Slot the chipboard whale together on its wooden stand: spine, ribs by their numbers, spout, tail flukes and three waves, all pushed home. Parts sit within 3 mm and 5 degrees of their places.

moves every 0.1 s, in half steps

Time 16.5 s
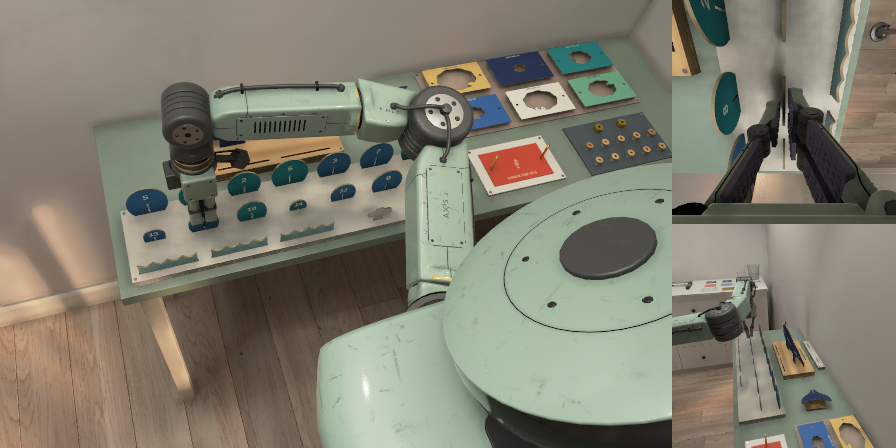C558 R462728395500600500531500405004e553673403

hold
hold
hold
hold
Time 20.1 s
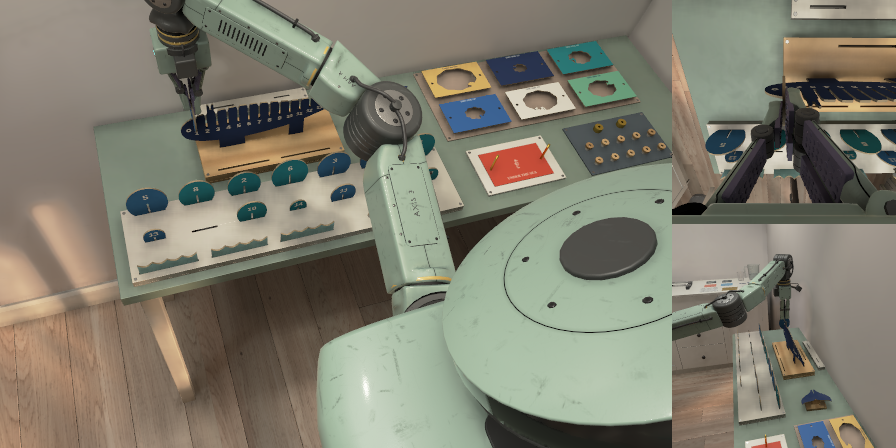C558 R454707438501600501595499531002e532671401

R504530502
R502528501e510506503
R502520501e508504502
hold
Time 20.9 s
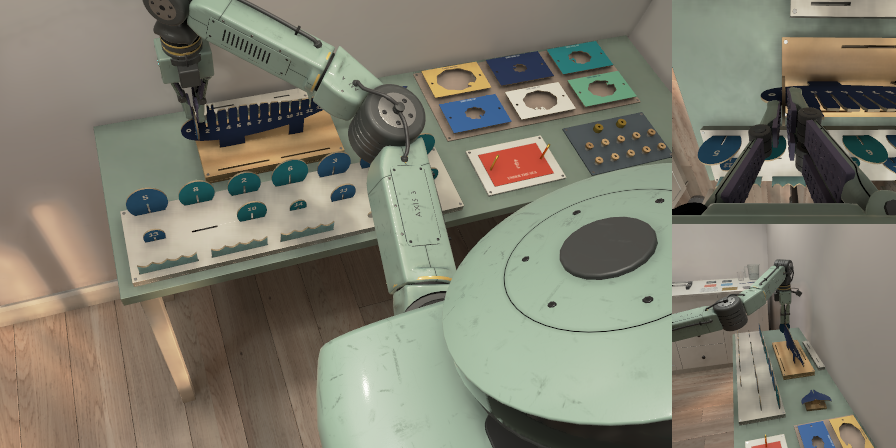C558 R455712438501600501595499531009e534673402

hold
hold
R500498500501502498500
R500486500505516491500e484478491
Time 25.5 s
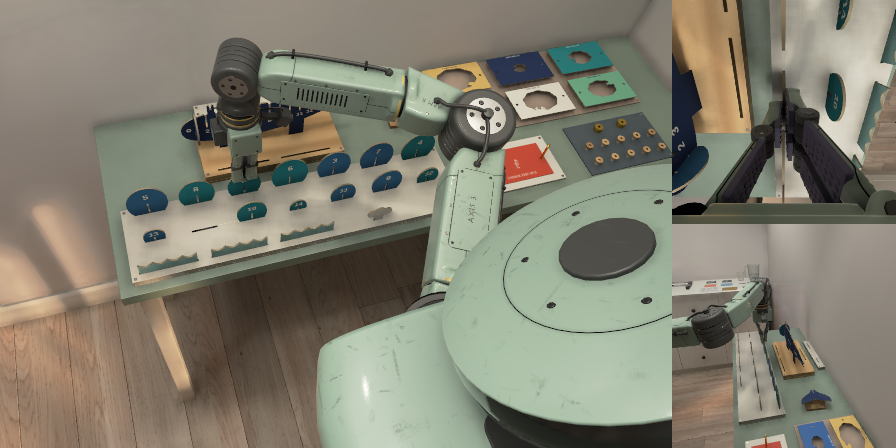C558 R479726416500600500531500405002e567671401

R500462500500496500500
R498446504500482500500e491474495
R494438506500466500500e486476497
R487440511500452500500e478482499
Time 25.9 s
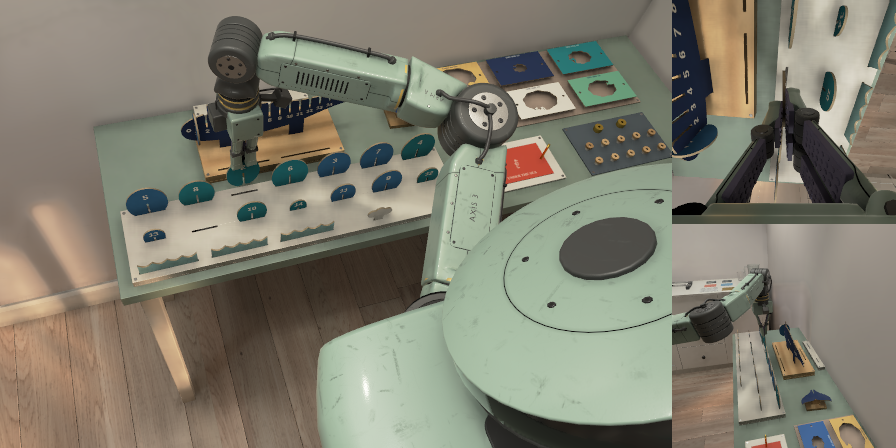C558 R478715417500600500543500410002e566667400

R481444519500444500500e470486502
R477448526501442498500e462488502
R474452527501442498500e458490502
R473456529500440500500e456492501
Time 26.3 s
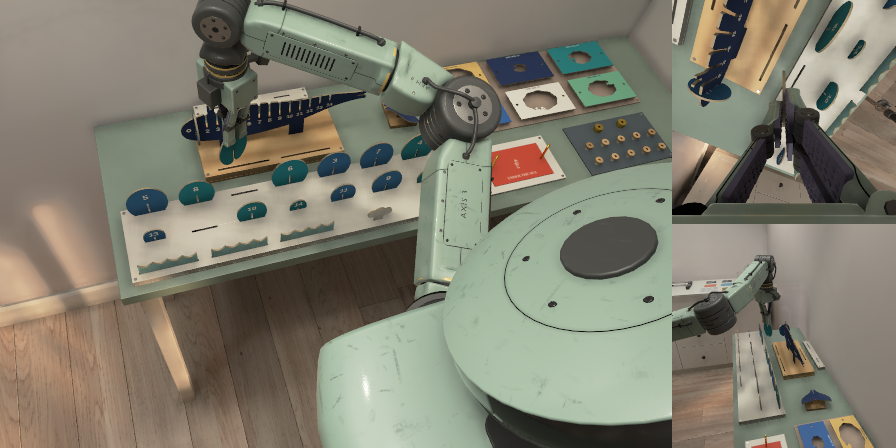C558 R473703422501600500577499436002e558664401

R472458530500440500500e455488499
R469456533500440500500
R468458535502440501500
R467462537502440501500
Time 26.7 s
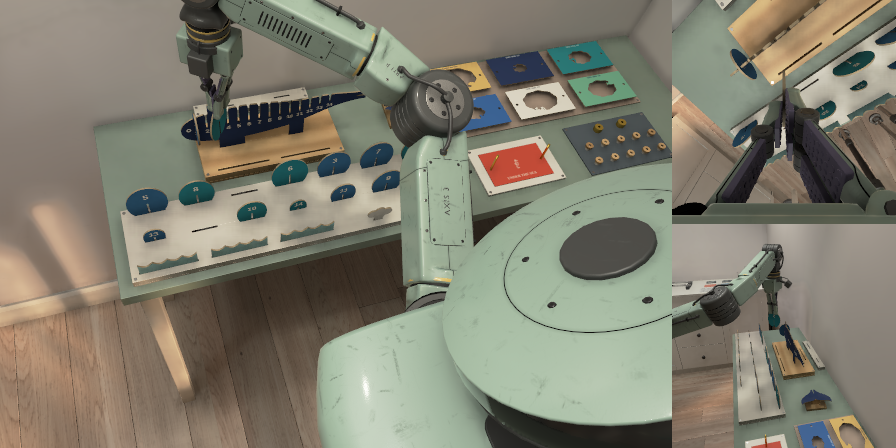C558 R467694429501600499597499476002e547662400

R467468537501442498500
R463474539501440498500e434486487
R463488539502442501500e440490488
R473516529502456501500
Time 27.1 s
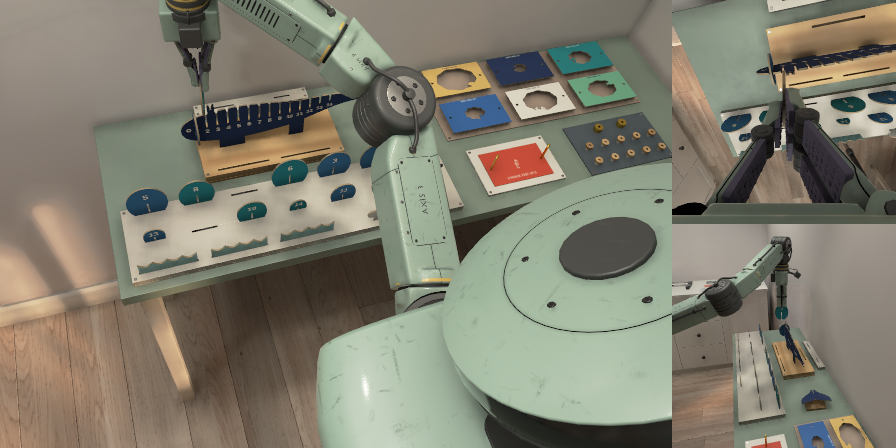C558 R459689437501600499598499519002e533660398

R485540515502472501500
R494534506502486501500
hold
hold
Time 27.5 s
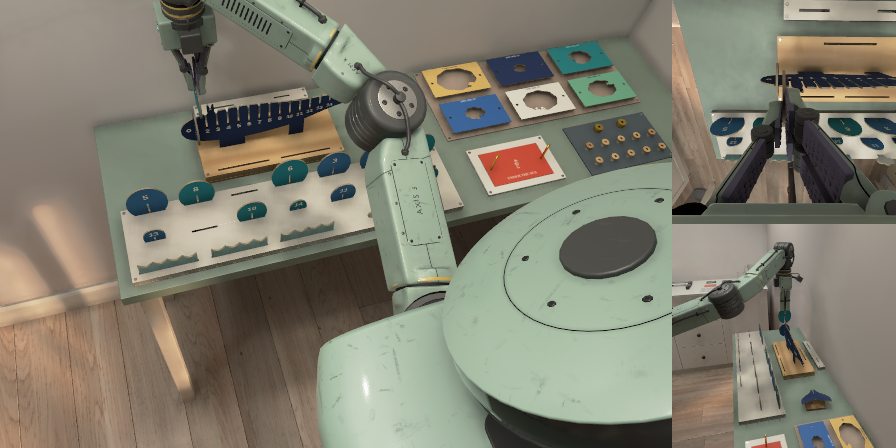C558 R457694439501600500595499532002e532663399

hold
R501504503
R501508503
R503516504
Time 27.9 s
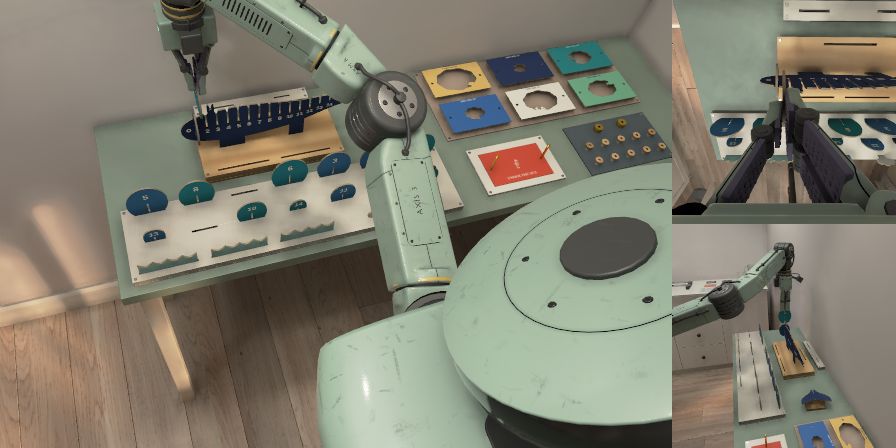C558 R457695439501600500595499532002e532664399

R505522503
R508528502
R508534502
R507536504e515512506
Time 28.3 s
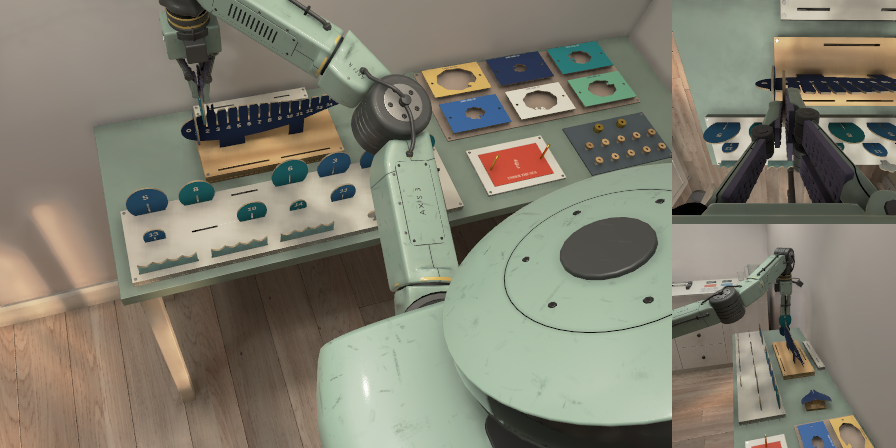C558 R459700440501600500595499532002e535667401

R505534503
R504528500
R502528501
R502530501
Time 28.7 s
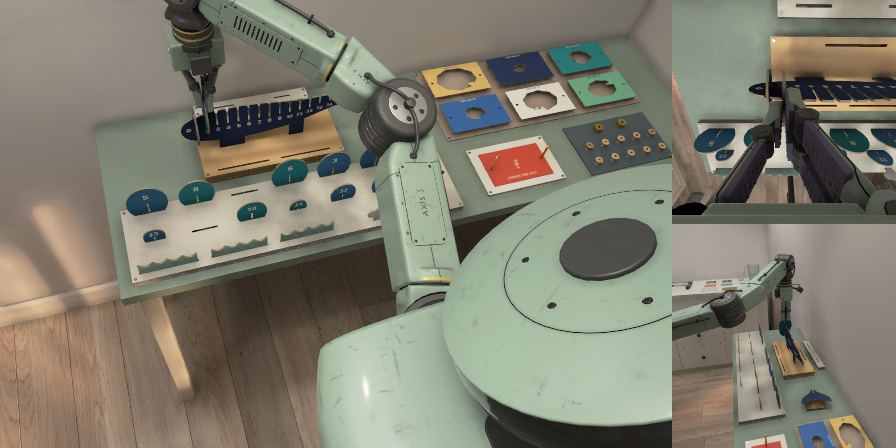C558 R460707440501600500595499532002e537670402

R502532501
R500522500
hold
hold
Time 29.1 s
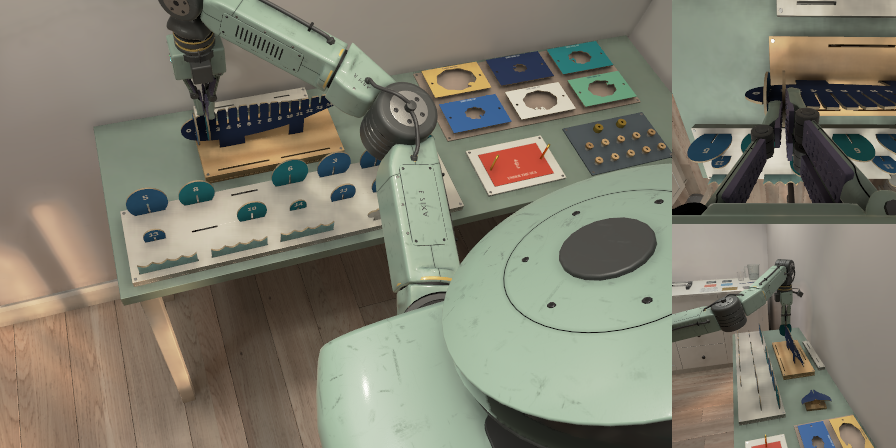C558 R460711440501600500595499532002e538672403

hold
R500502500500500500510
R500502500500500500506
hold
hold
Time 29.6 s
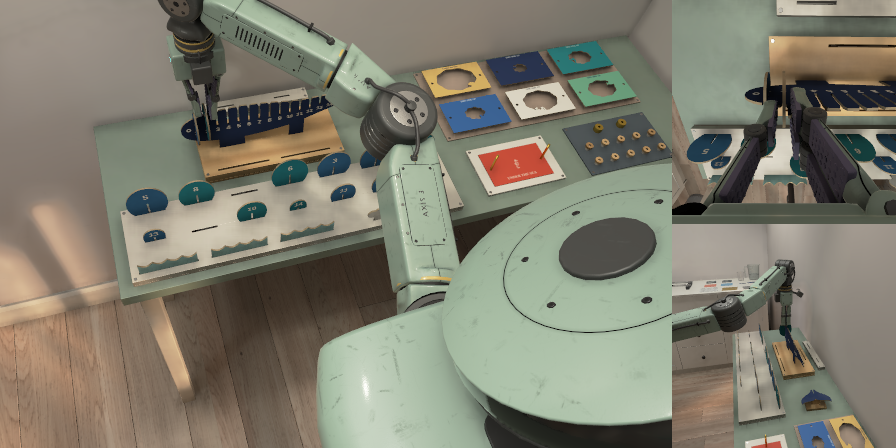C558 R460711440501600500595499532012e538672403

R500486500500508500500
R500466500500524500500
R500462500500552500500e492474493
R500480500500586500500e496482495
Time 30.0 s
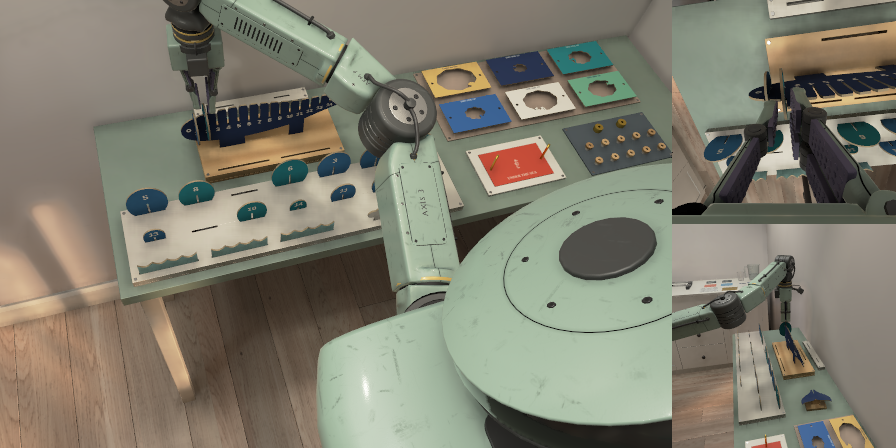C558 R460706440501600500599499513012e537669402

R500496500500610500500e502488496
R498502499500616500500
R499498497502620501500
R501500498502618501500e505490498
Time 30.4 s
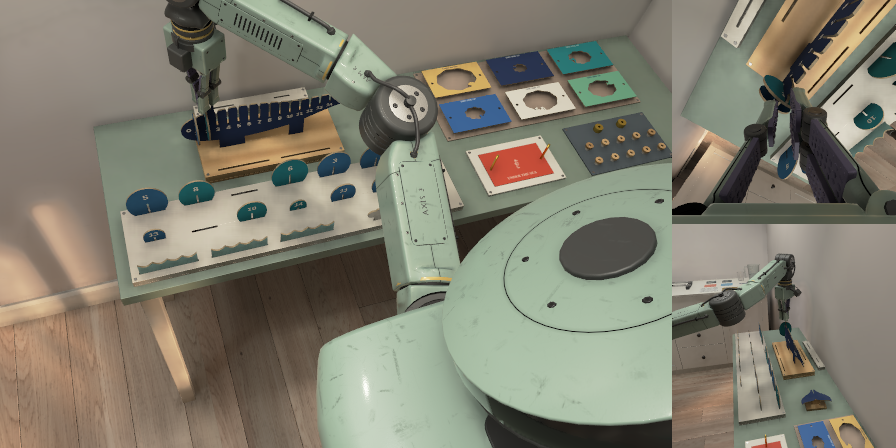C558 R460705440500600500576500435012e538668401

R500506500500600500500
R502516501500564500500
R500526500500534500500
R502532501
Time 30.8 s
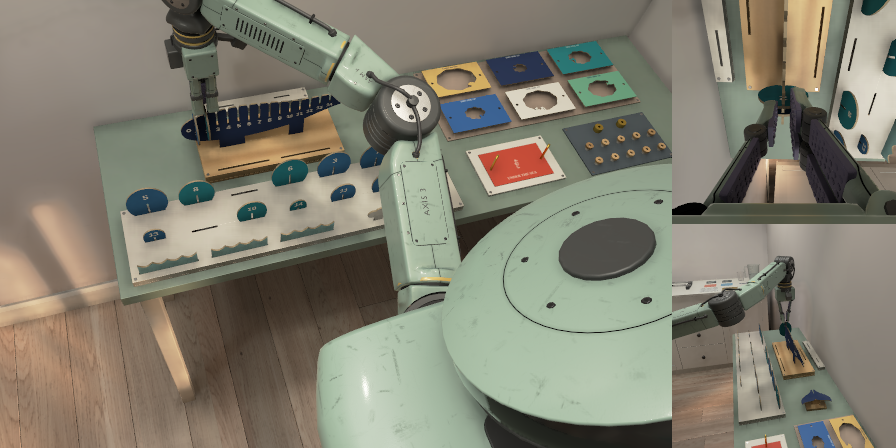C558 R460708440500600500532500405012e539668402

R500530500
R502524501
R501516503
R499506502500500500500
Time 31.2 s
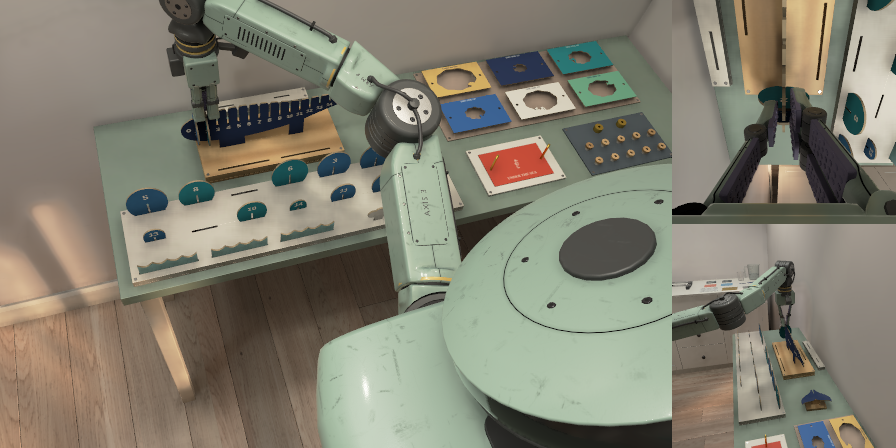C558 R460712440500600500531500405012e540670402

R500506500
hold
hold
R502474501e496482495
R504444500e494466490
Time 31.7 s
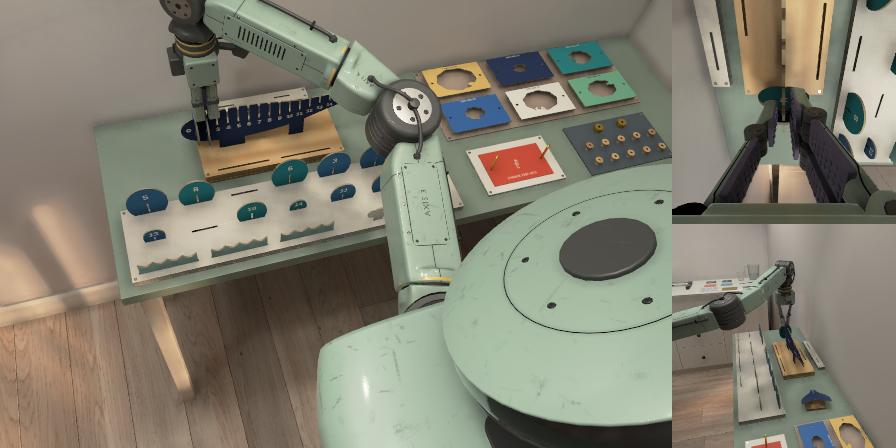C558 R460711440500600500531500405012e540669402

R525436495e514466491
R551452489e545476497
R583478486e584488500
R601500482e607500499
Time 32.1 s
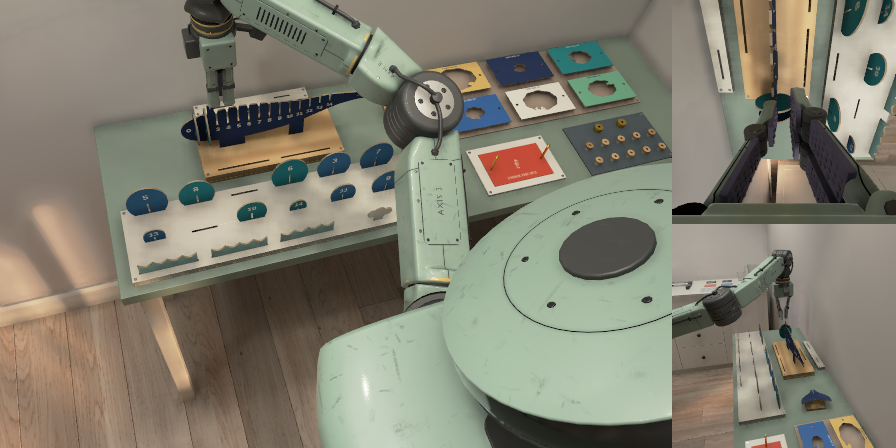C558 R467701439500600500531500405012e549664401

R611518480e616510495
R606526480e611516487
R604536479e608522481
R604540479e604528476
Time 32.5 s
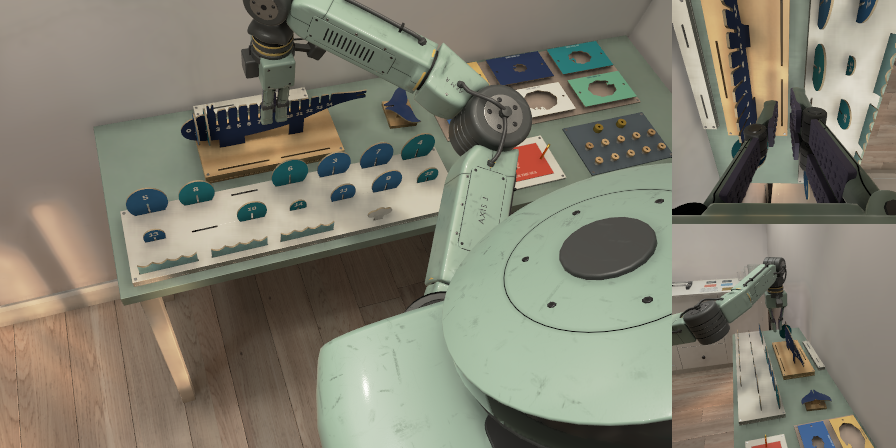C558 R493706434500600501531501405012e574667398

R603544481e600526470
R599550481e595504458
R581554485e576498459
R558554490e553516474
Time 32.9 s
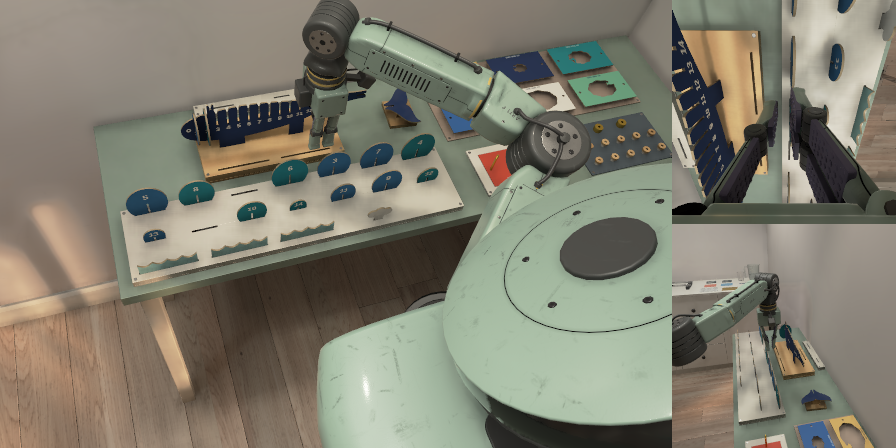C558 R513716430500600501531501405012e594669390

R530552496e528526490
R510546499e515524497
R501526498
hold
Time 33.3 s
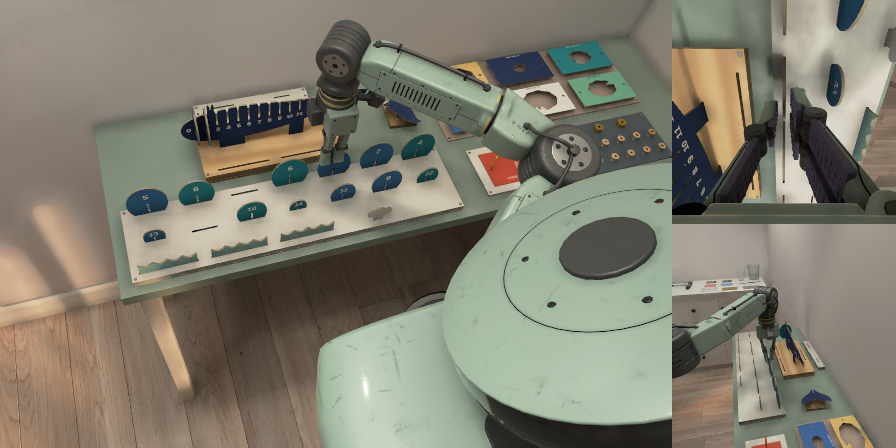C558 R517725429500600500531500405012e598674389

R500500500
hold
R500500500500500500488
hold
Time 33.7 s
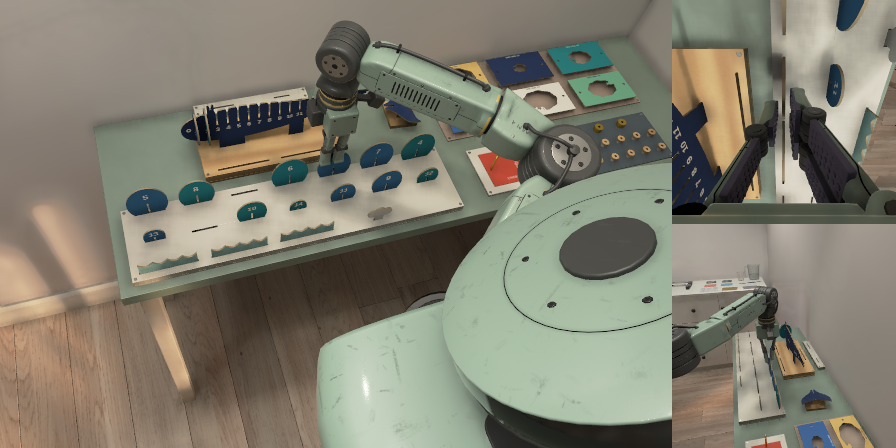C558 R517725429500600500531500405009e598674389

hold
hold
hold
hold
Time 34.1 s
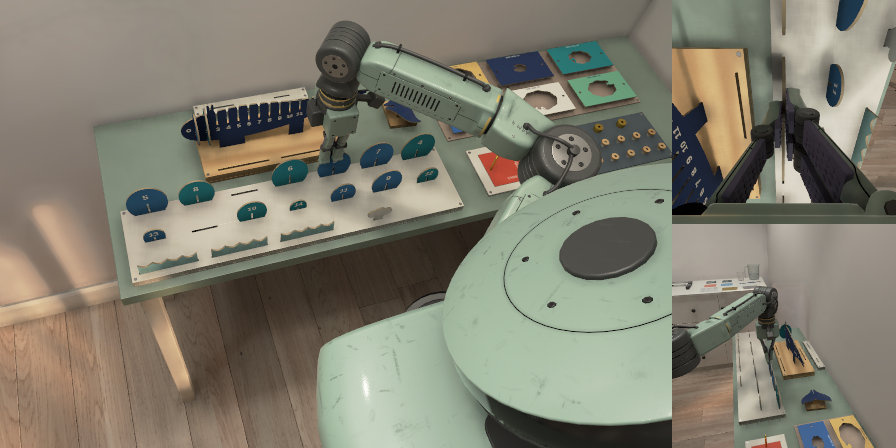C558 R517725429500600500531500405003e598674389

hold
hold
R500498500
R500482500
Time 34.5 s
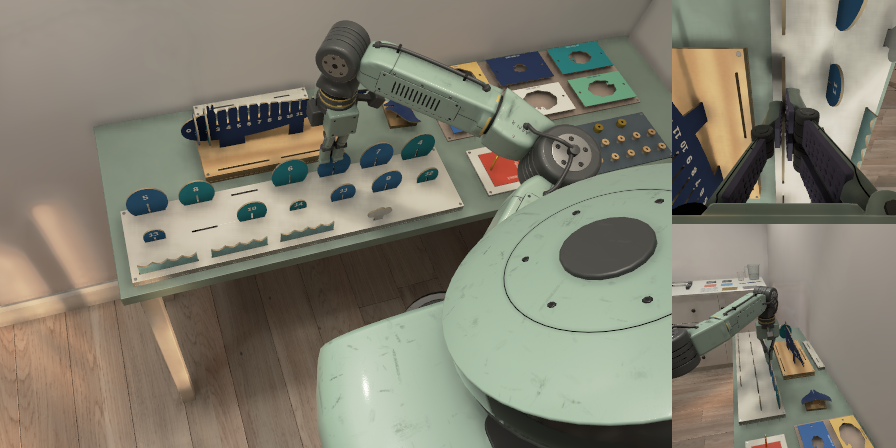C558 R517725429500600500531500405002e598674389

R497460501500496500500
R492436502500482500500
R485420503500466500500e475462505
R469418506500452500500
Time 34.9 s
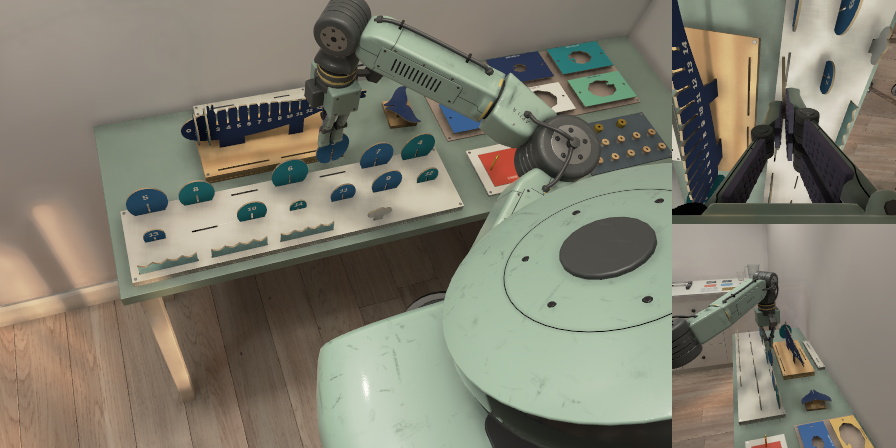C558 R515710430500600500548500412002e595669389

R452422508500444500500
R439434512498442499500
R430436512501440498500e422474526
R427444513501442498500e421472521
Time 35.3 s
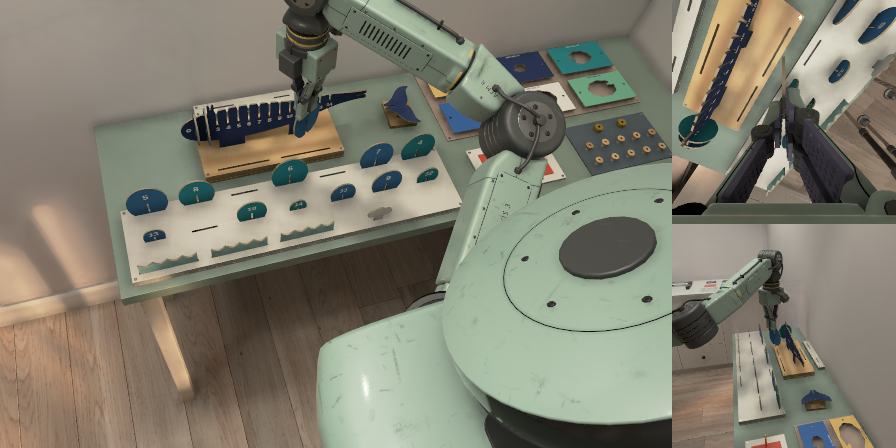C558 R501695432501600500581499441002e581663395

R423446513500440500500e414478520
R420454514500442500500e412484516
R417458514502442501500e407484511
R412464516502440501500e403486507
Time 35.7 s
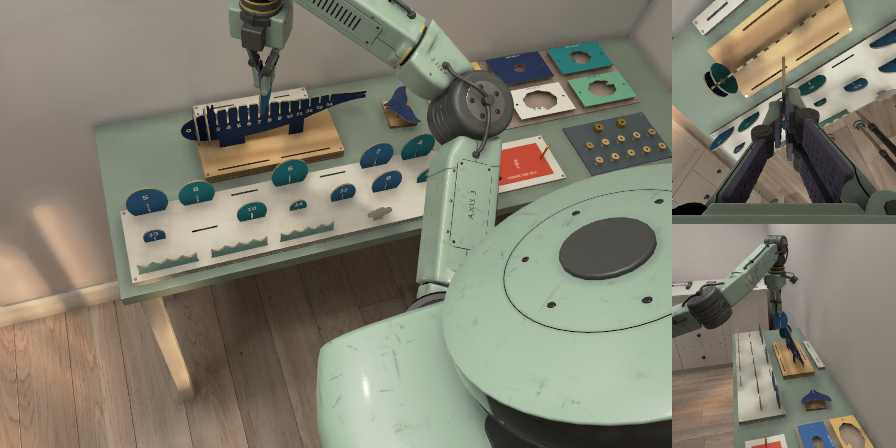C558 R486686435501600499597499475002e561659398

R412476516502440501500e400490505
R415500518502440501500e410502502
R421522516502442501500e422512501
R449548511502458501500
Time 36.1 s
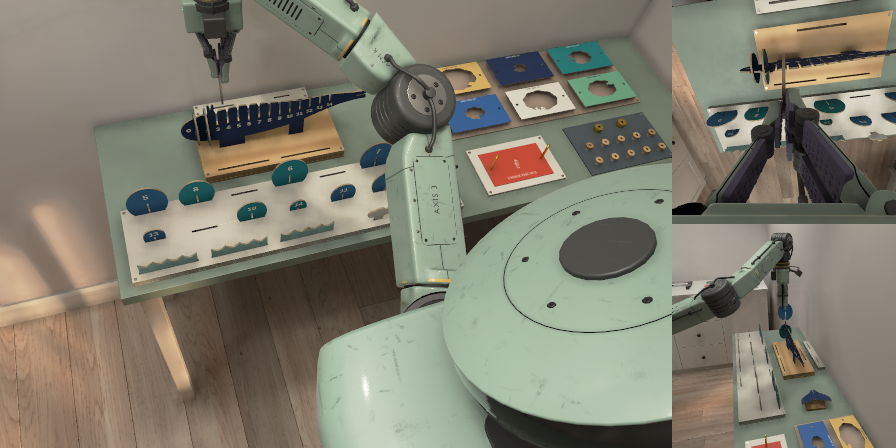C558 R466686438501600499597499524002e541659399

R478558504502474501500
R496540503502488501500
R500516500
R500502500
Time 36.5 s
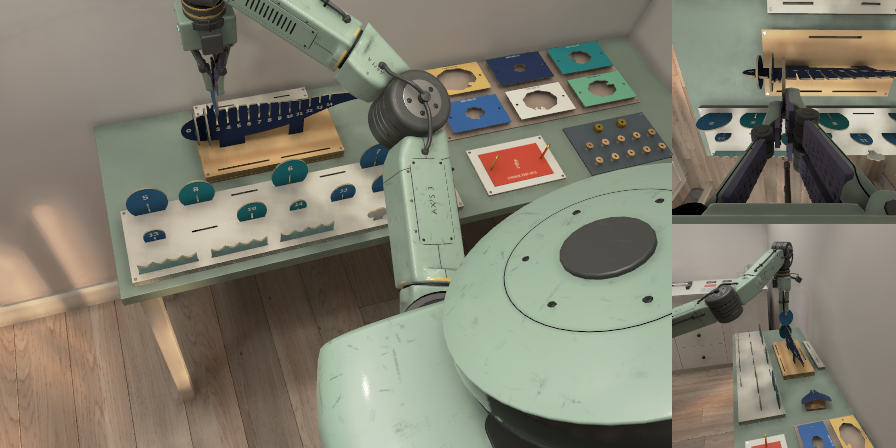C558 R465693438501600501595499531002e541663400

hold
hold
hold
R500510500
R502520501
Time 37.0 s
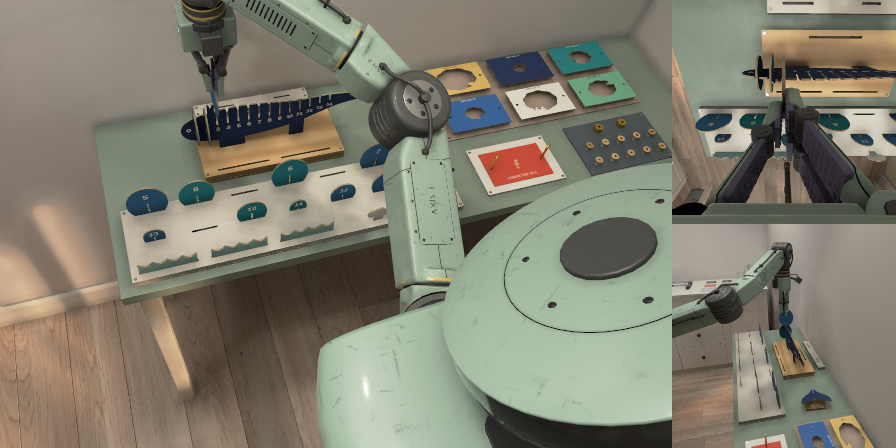C558 R465695438501600501595499531002e541664401

R502530501
R502536501
R500540500e511516506
R500540500e509514505
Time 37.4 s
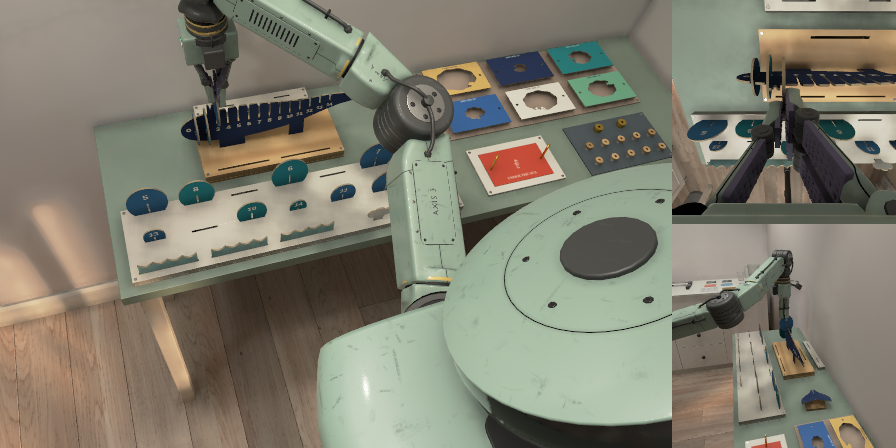C558 R465702439501600501595499531002e543667402

R501534498e506516506
R500530500e507514504
R500532500
R500534500
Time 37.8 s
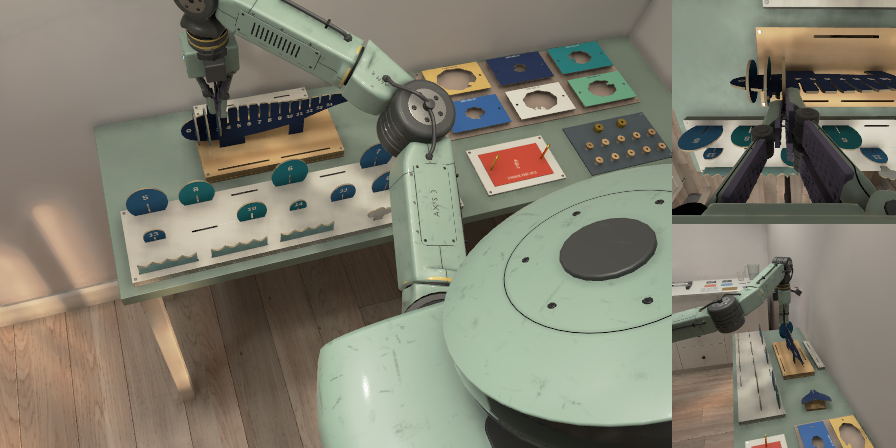C558 R465709438501600501595499531002e545670403

R500524500
R500510500
R500502500
hold
R500500500500500500510
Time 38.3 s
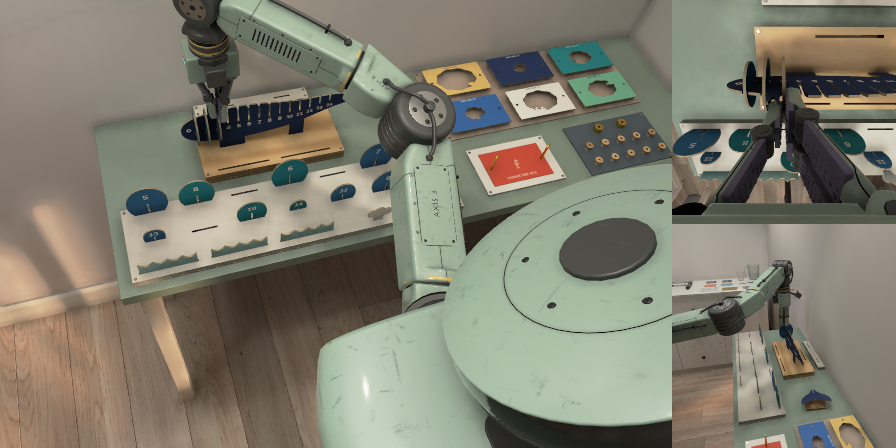C558 R465711438501600501595499531002e545672403

R500500500500500500506
hold
hold
R500496500500502500500
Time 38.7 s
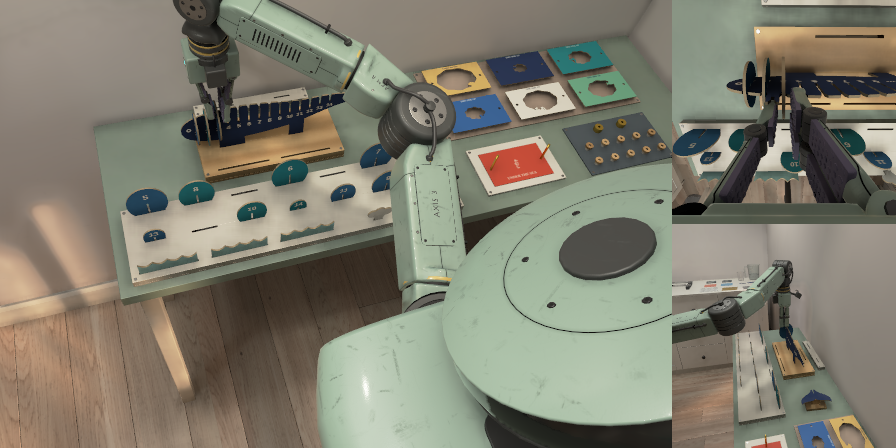C558 R465711438501600501595499531012e545672403

R500478500500514500500
R500462500500534500500
R498472504500570500500e489478494
R498492508500602500500e493484496
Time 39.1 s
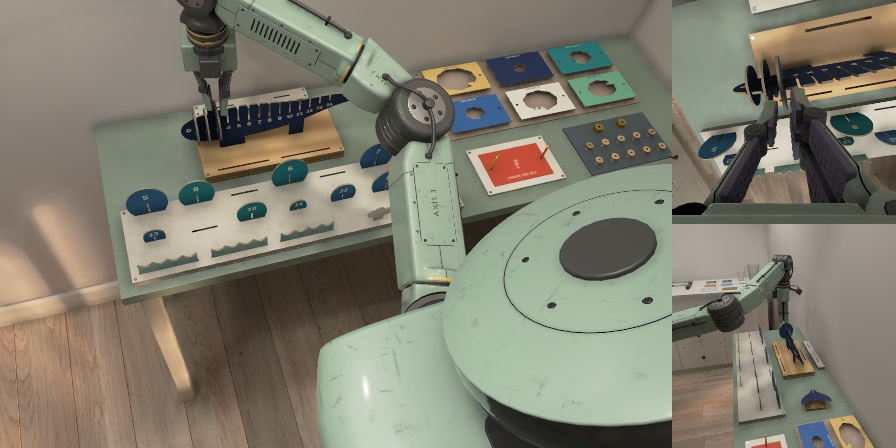C558 R465705439501600500600499504012e544669402

R497500510500614500500e495490497
R495500509500616500500e496492495
R496500507500618500500e496490495
R496502507502612501500e499492497
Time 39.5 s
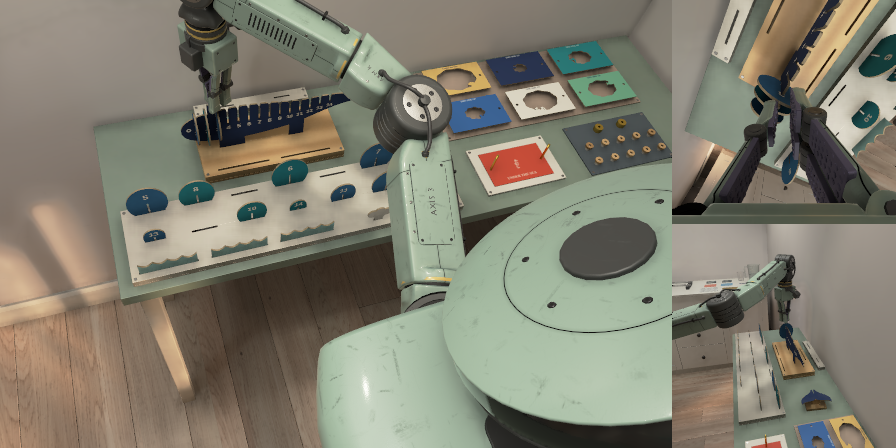C558 R465705441501600500568499427012e542667402

R499508506502582501500e503498499
R501516503500548500500
R500526500500520500500
R500530500
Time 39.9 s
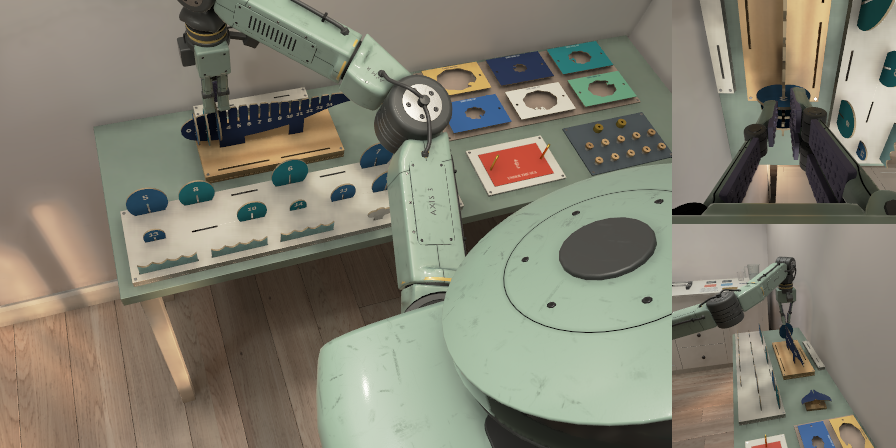C558 R464708441500600500532500405012e543667402

R500526500
R500518500
hold
hold
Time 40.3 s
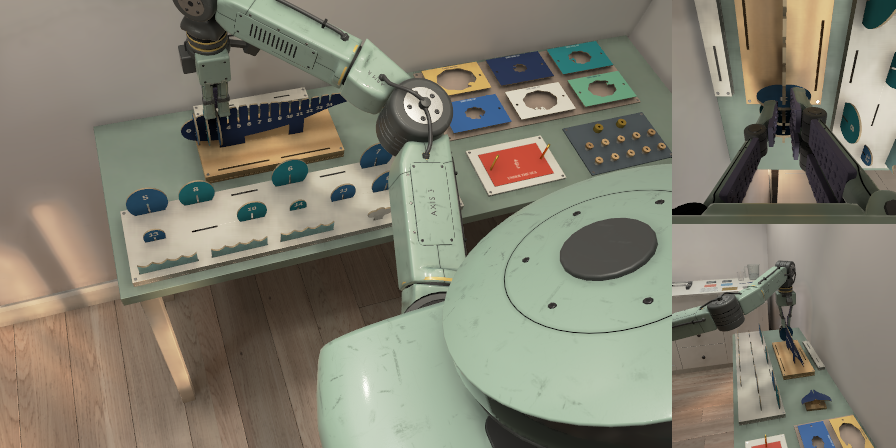C558 R464712441500600500532500405012e544669402

R502478501
R506450501
R531438501e518466492
R564452500e554472493
